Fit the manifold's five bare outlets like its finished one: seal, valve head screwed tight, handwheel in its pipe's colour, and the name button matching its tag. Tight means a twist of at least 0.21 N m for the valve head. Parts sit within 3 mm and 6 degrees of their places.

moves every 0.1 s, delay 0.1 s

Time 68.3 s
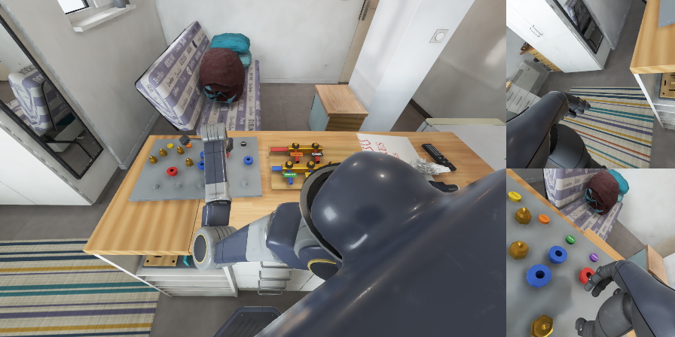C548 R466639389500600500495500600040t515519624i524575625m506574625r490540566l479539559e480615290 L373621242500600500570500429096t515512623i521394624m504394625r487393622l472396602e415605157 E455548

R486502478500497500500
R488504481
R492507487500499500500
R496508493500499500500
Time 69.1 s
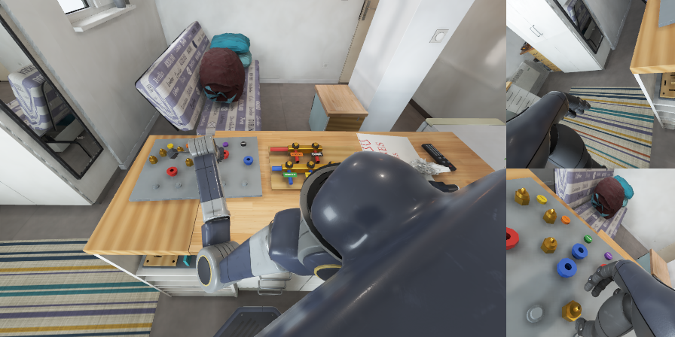C548 R460642380500600500491500600040t515519624i524575625m506574625r490540566l479539559e483618283 L373621242500600500570500429096t515512623i521394624m504394625r487393622l472396602e415605158 E455548

R500515499499502500500e501501497
R500518499e502502496
R500518499500501500500e505504497
R502517499e506504497
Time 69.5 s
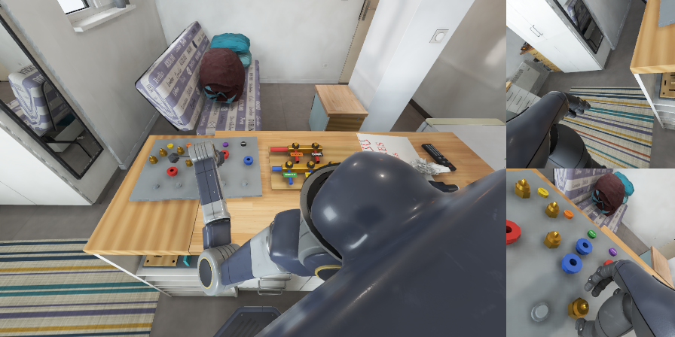C548 R459650379500600500493500600040t515519624i524575625m506574625r490540566l479539559e485620282 L373621242500600500570500429096t515512623i521394624m504394625r487393622l472396602e415605158 E455548

R502513500t500505500i500496500m500496500
R502509500i500489500m500489500
R501507500t500505500m500495500
R501503500t500504500i500495500m500495500
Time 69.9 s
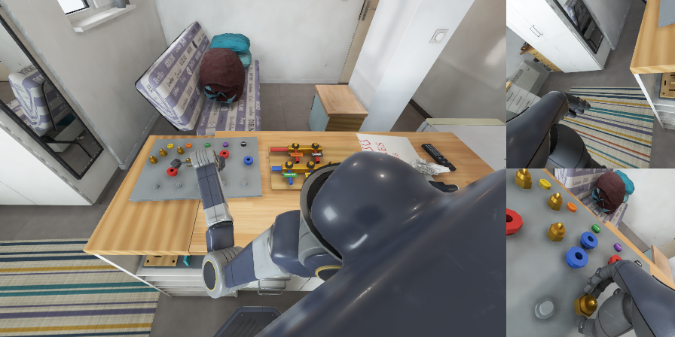C548 R459655379500600500493500600028t515524624i524566625m506567626r490540566l479539559e486621281 L373621242500600500570500429096t515512623i521394624m504394625r487393622l472396602e415605158 E455548

R501500500500499500500t500504500i500497500m500500499
Rt500501500i500499500m500499500
R502499500500501501500t501506499i499496499m500497499r500500499l500500499
Rt501512497i499493498m500494498r500500497l501500497
